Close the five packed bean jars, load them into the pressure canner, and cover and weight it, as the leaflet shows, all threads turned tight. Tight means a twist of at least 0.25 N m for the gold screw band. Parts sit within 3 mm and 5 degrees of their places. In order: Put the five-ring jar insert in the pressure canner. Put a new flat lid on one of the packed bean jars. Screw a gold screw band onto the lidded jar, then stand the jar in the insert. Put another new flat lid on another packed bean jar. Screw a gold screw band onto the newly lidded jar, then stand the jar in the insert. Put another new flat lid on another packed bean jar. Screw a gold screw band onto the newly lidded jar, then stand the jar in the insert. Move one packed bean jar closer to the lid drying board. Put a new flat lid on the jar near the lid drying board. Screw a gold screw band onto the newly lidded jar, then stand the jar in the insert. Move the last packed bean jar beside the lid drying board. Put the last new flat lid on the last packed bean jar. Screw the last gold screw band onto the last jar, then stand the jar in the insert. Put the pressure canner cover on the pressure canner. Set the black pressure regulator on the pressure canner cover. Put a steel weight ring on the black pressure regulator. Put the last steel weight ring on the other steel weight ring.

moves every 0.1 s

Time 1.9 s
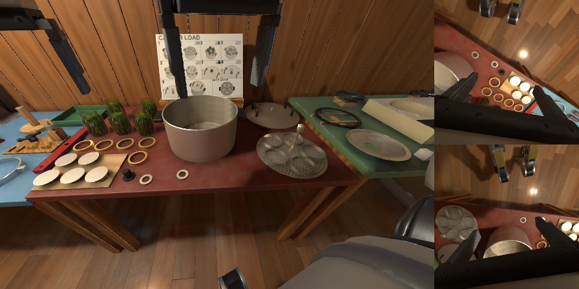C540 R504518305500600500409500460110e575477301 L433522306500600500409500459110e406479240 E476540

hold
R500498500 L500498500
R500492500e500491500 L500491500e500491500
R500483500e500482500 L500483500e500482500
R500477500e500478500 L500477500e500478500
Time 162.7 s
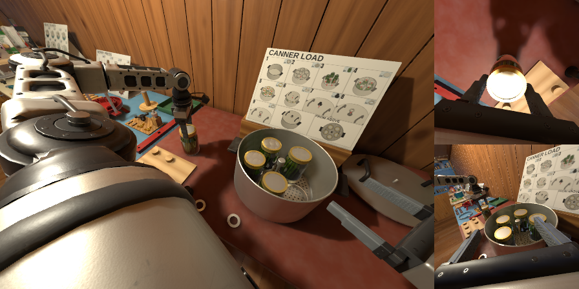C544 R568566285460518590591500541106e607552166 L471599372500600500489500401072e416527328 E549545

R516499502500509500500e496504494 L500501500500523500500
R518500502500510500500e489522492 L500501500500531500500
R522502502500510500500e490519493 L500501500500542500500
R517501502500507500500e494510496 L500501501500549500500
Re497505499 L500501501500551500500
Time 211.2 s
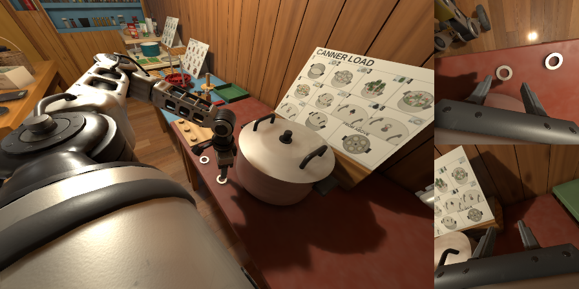C544 R608562279570549552552513416046e607496202 L506613331499600500482500598058e441532343 E549545

hold
hold
L500512498
L500524496500499500500
L501526496
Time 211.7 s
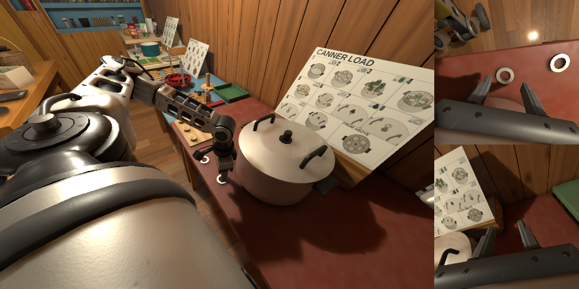C544 R608561279570549552552513416046e607496202 L507617331500600500482500598058e443533344 E549545

L501522498
L500518499
L499513500
L500507500
hold
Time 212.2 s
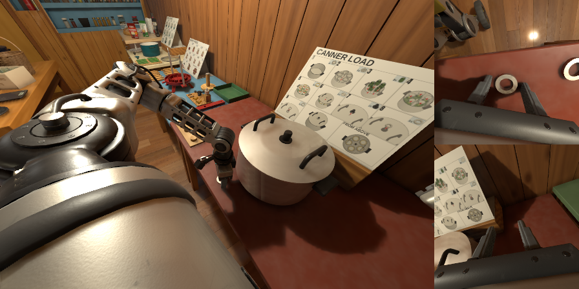C544 R608561279570549552552513416046e607496202 L507628330500600500481500598058e446537345 E549545

hold
hold
L500500500500500500478
hold
hold
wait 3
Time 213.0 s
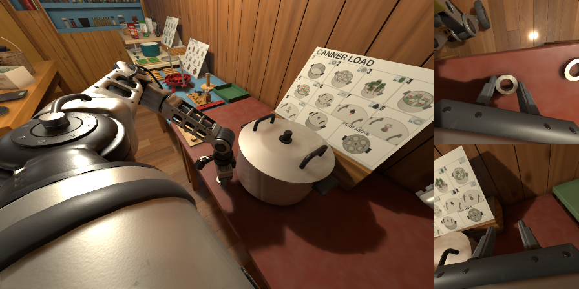C544 R608561279570549552552513416046e607496202 L507628330500600500481500598041e446537345 E549545

L500493500
L500481500
L500467500
L500454501
L501446500500500500500
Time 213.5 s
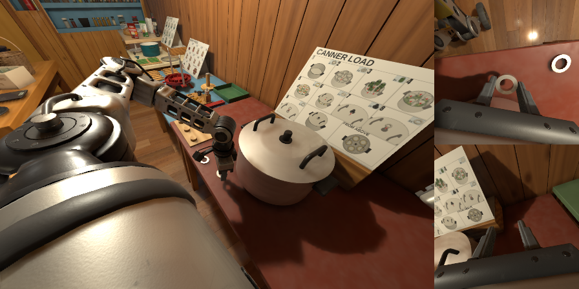C544 R608561279570549552552513416046e607496202 L507614330500600500481500598041e441533343 E549545

Re500499500 L502443500e488484495
L506443501500499500500e496484498
L512443503e505483501
L521447505e519483506
L532453507499499501500
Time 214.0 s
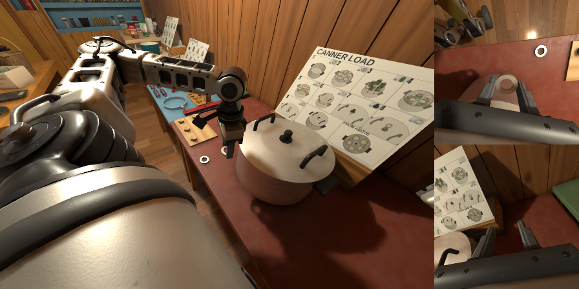C544 R608561279570549552552513416046e607496202 L512583331501600500481500598041e441524343 E549545

L542463508
L549473510500499500500
L554482511
L556489512501499499500
L556494512501499499500
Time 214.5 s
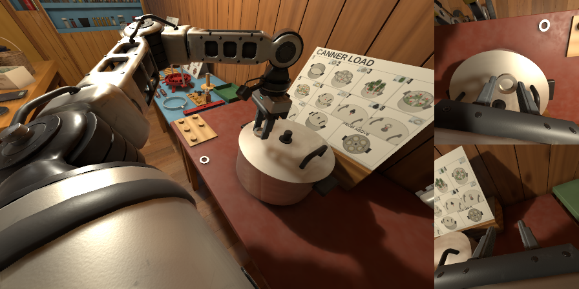C544 R608561279570549552552513416046e607496202 L538570336500600500479500598041e467517347 E549545

L555497512e551495495
L547501510e543497493
R500500500 L534506508e533499493
L520507505
L508504503
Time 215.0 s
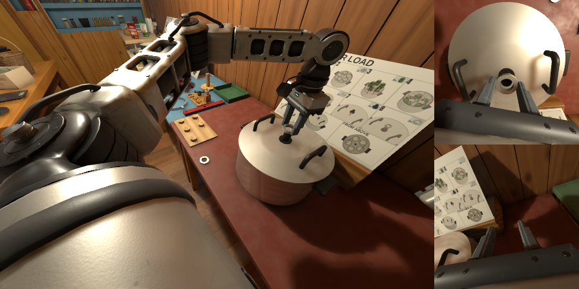C544 R608562279570549552552513416046e606496202 L560571341500600500478500598041e488516344 E549545

L501501501500499500500
hold
L500501500500500500500
L500502501
L500503501
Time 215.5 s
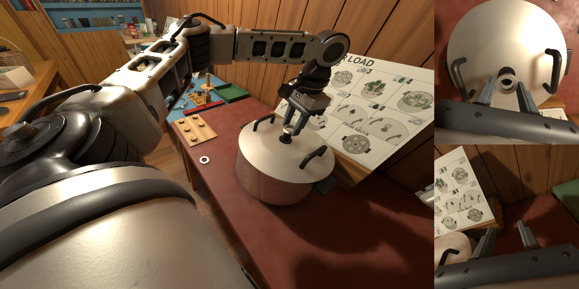C544 R608562279570549552552513416046e607496202 L560572341500600500478500597041e488516344 E549545

L500504501
L500505501
L500505500
L500505500
L500505500
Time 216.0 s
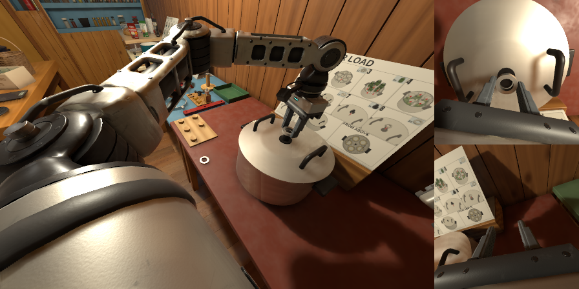C544 R608562279570549552552513416046e607496202 L560574341500600500478500597041e488517344 E549545

L500505500
L499505500
L499505500
L500505500
L500505500
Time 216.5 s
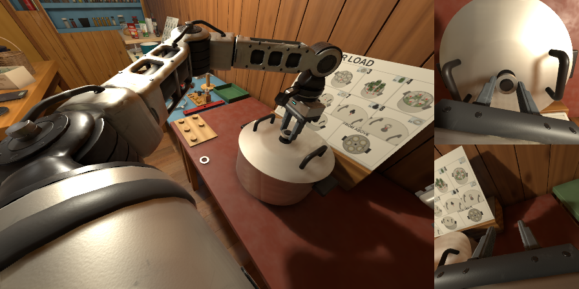C544 R608562279570549552552513416046e607496202 L560577342500600500478500597041e488519344 E549545

L501505500
L500505500
L500505500
L500505500
L500505500
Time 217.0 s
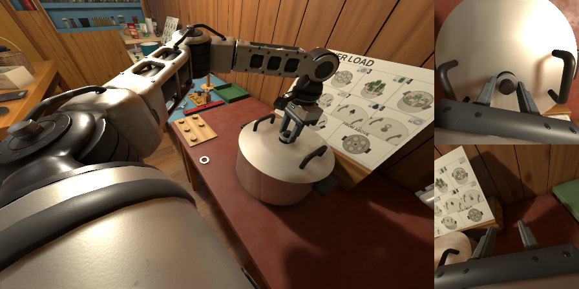C544 R608562279570549552552513416046e607496202 L560580342500600500478500597041e488520344 E549545

L500505500
L500504500
hold
hold
L500501500500500500517
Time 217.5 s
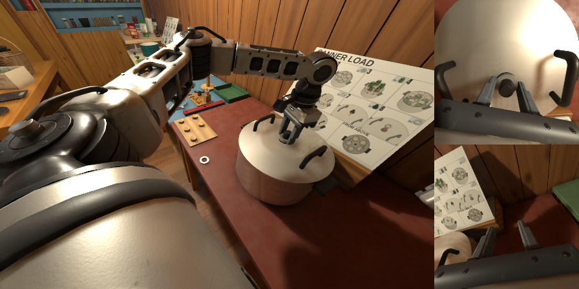C544 R608562279570549552552513416046e607496202 L560581342500600500478500597041e488521345 E549545

hold
hold
hold
L498493500
L495482501
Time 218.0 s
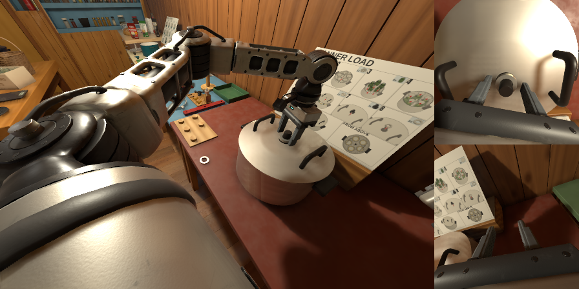C544 R608562279570549552552513416046e607496202 L560580342500600500478500597058e488520345 E549545

L485473503
L469469506500499500500
L455473510500497500500e456487505
L447481511500497500500
L444489512499497500500
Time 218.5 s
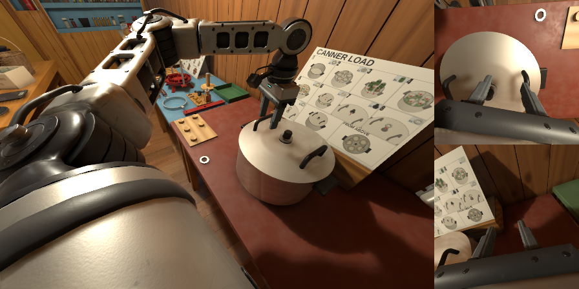C544 R608561279570549552552514416046e607496202 L539566346501600500474500597058e469515347 E549545

L442494512499496501500
L442499512500495501500
L442504512500496501500
L443512512500496501500
L447521511500495500500
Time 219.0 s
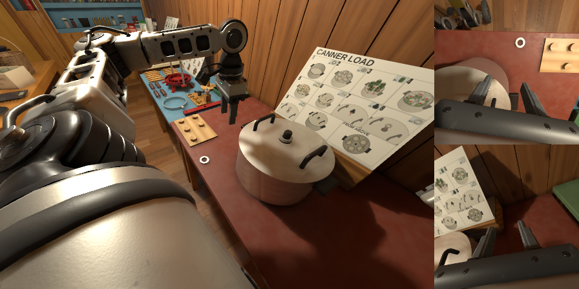C544 R608561279570549552552514416046e607496202 L511567352501600500467500595058e440522342 E549545

L453532510500495501500
L459541508499496501500
L468547507500496500500
L476552505500496500500
L483555503500497500500
